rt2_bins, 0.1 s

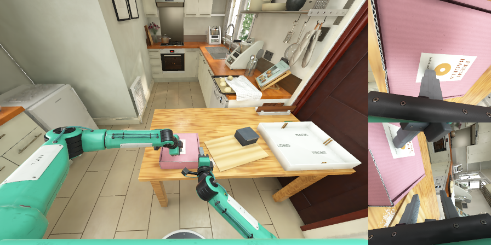R 525 -91 173, 97 1 -26, 26 0 97, 40. L 594 25 102, 30 -29 -91, 95 4 30, 0. Base. Head 0 42. Camera 138 0 749, 74 0 -67, 0 -100 0

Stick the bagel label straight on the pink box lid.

0 128 128 128 128 128 128 162 128 128 128 128 128 128 255 128 128 128 128 128
